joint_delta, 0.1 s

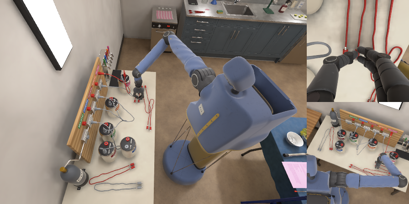R joints 1 87 -37 111 -57 -15 -58, 428 -652 58, 0 0 -100, -97 25 0, 0, tips 0 -11 176, 15 7 178, -15 9 178. Torso joints 814. Base. Camera 657 349 1460, -21 -53 -82, -95 29 6

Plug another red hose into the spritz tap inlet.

R500495499495501496497500t500509496i500492497m500493497 B500500500
